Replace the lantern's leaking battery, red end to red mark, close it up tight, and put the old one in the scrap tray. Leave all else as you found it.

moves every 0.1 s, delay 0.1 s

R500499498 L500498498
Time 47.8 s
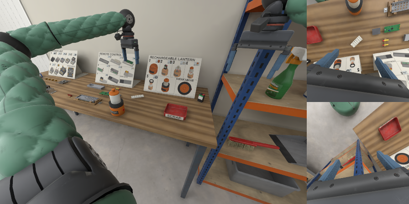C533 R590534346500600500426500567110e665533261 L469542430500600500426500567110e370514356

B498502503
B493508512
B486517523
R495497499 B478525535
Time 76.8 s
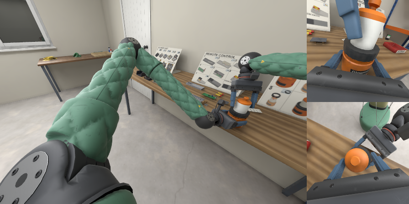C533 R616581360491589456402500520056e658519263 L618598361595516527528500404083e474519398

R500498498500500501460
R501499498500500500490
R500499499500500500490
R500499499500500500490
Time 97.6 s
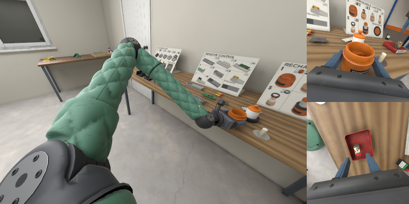C532 R690576309500600500579500561048e678509183 L618598362595517527528500404083e474519399

R543466503498511498500
R556483504497514498500
R563493505496516498500e501502535
R563499505496516498500e501504540
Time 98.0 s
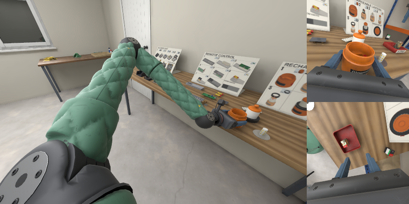C532 R712564311501600496589501545048e677505190 L618598362595517527528500404083e473519399

R565499505497517498500e501506546
R564500504497516498500
R562501504496516498500
R557511504496515498500
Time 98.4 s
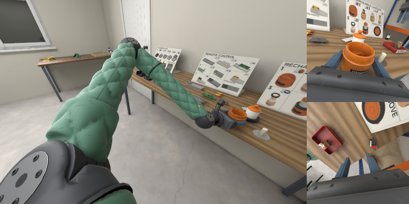C532 R739564313501600491597501523048e676508206 L618598362595517527528500404083e473519399

R547522504497512498500
R530531501498507498500
R515535500499504498500
R504529499
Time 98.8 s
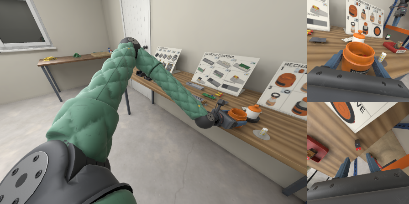C533 R752574314500599488599501512048e677514216 L617598361595517527528500404083e473519398

R500521500
R498511500
R498506500
hold
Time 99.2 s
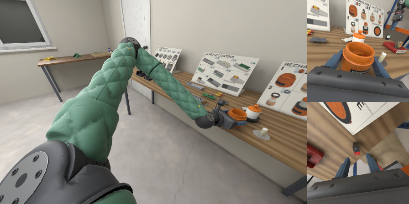C533 R753582314501599488599500511048e678519216 L617598361595517527528500404083e473519398

hold
hold
R498505500
R497512500
R496520500
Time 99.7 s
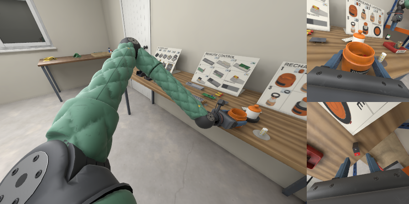C533 R753583314501599488599500511048e678519216 L617598361595517527528500404083e473519398

R496523500
R497521500
R498517500
R498509500
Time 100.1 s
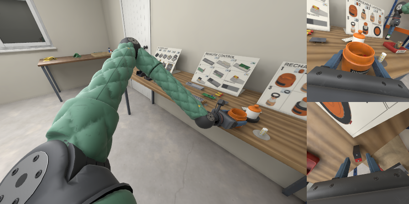C533 R752594314501599488599500511048e680524216 L617598361595517527528500404083e473519398

R498503500
hold
hold
hold
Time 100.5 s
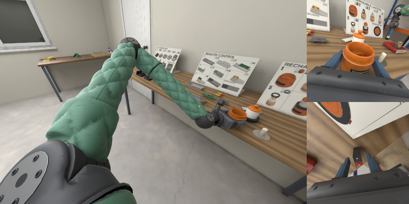C533 R752596314501599488599500511048e680525216 L617598361595517527528500404083e473519398

R499498500500501500460
R499498500500501500460
R498498500500500500460
R498497499500499500469
hold
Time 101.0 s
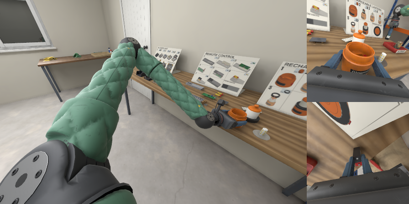C533 R752596314501599488599500510021e680525216 L617598361595517527528500404083e473519398

hold
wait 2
R499493500
R499486500
R498468500
